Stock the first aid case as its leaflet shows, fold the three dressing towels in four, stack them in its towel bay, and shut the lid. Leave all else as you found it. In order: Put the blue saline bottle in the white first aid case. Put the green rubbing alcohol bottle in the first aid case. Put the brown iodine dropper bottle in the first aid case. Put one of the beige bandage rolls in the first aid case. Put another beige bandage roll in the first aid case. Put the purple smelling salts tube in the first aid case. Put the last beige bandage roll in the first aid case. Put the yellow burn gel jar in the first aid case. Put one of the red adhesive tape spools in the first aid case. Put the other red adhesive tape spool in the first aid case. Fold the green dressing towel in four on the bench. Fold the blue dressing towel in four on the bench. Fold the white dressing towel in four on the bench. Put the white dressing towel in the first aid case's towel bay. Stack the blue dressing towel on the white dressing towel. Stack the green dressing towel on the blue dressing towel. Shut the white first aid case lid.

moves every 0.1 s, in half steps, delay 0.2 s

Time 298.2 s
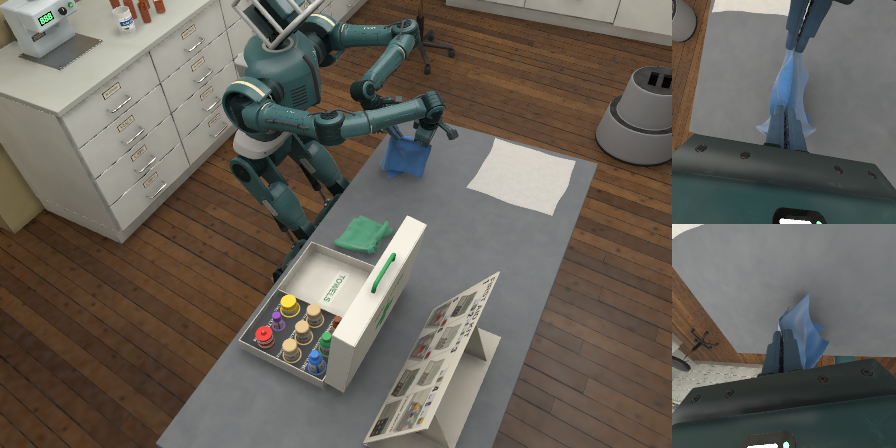C548 R547799605499594534454529416002e475748566 L527800615552586502453530417003e537744678

Le499498498
hold
hold
hold
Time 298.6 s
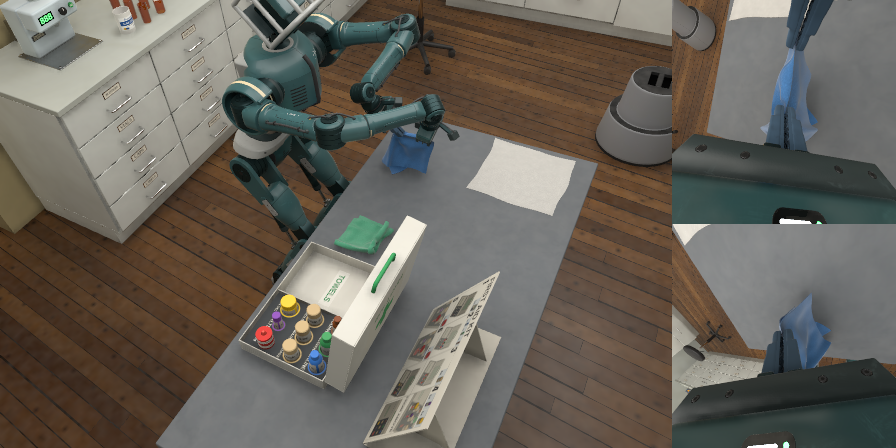C548 R549799608503591541454537419002e475751565 L529800618555583508454538419003e536740678

hold
hold
hold
hold
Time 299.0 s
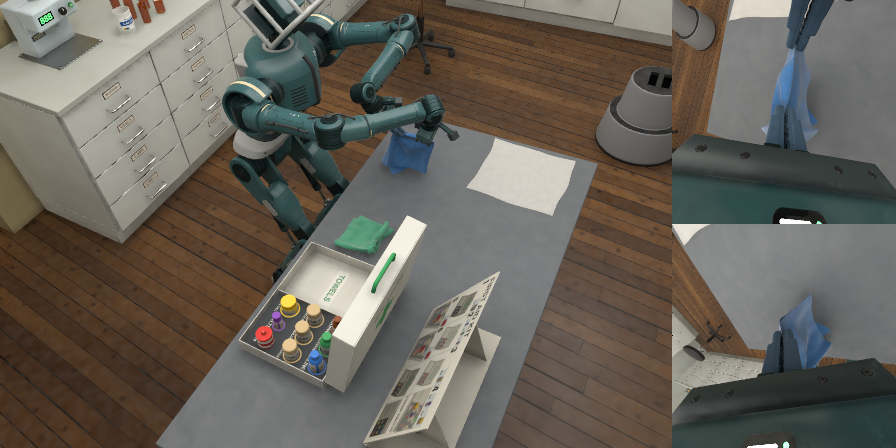C548 R549799608503591540454537419002e475751565 L529800618555583508454538419003e536740678

hold
hold
hold
hold
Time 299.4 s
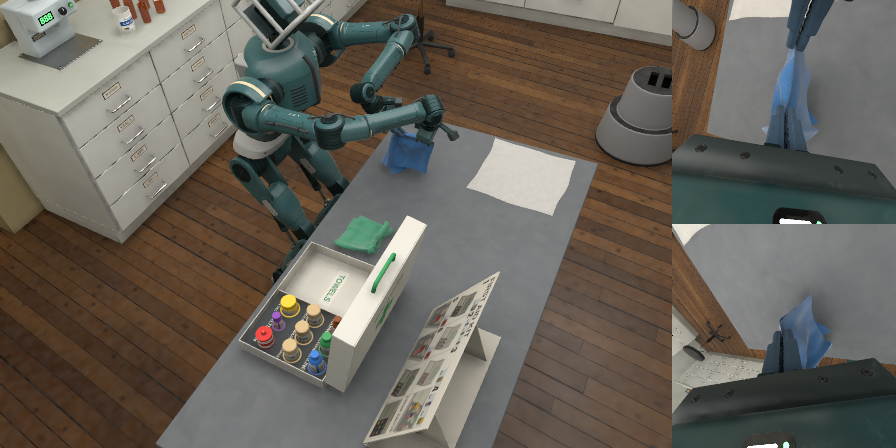C548 R549799608503591540454537419002e475751565 L529800618555583508454538419003e536740678

hold
R488498500494500501500 L487496498494500501500e497484504
R474494499485500502500 L475494496486500503500e495472507
R461486497477502504500 L460488495477502504500e497476511
R453484494473502506500 L453486494471502505500
R446484494469502506500 L446486494469502506500
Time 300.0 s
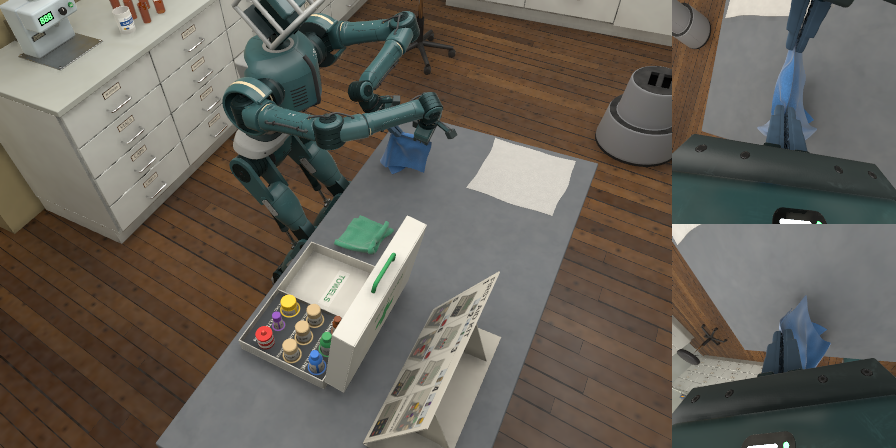C548 R547799608502594535454532417002e474748564 L526799618554584503454533417003e535737679

R445486492467502507500 L445488492469502506500
R452496492472502507500 L453496490471502505500
R463512491478500506500 L464512488476502507500
R480528486486500503500 L480530486486502503500
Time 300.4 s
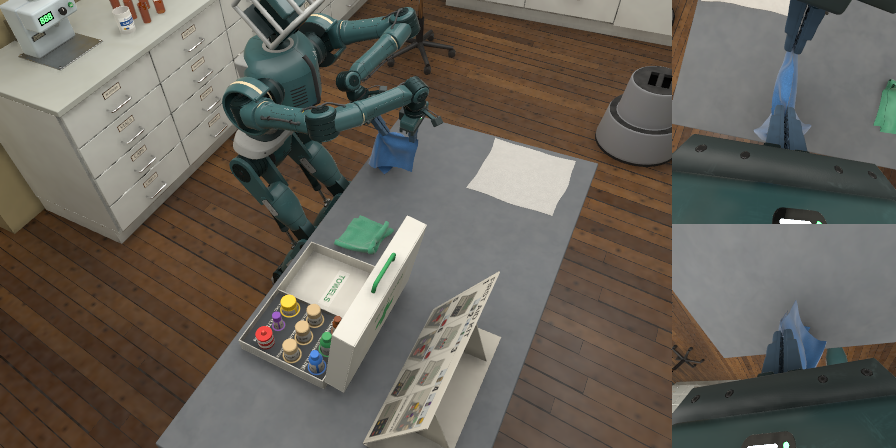C548 R534795606499599510451508413002e469737562 L513796616550584480452508413003e536737681

R497540486 L496542484496500500500
R506546485 L506544485
R513542486 L513540486
R517534486 L518534487
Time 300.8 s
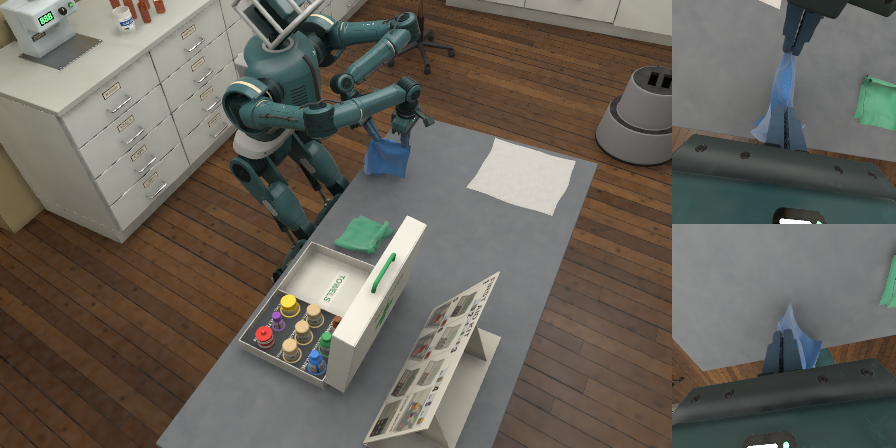C548 R530802603497600502451500413002e469739561 L510803613549583473451500413003e536742678

R520530486 L520528486
R523528487 L523528487
R524528486 L524528486
R524526486 L524526486
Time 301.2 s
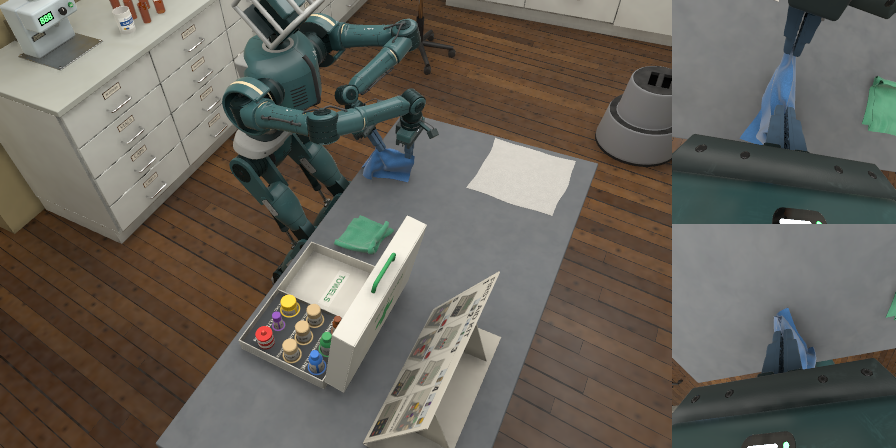C548 R534810600497600502451500413002e471744562 L514810610549583473451500413003e537746678

R523528487 L523524487
R523528487 L523526487
R522528486 L524526486e502510499
R523526487 L524526486e498506497
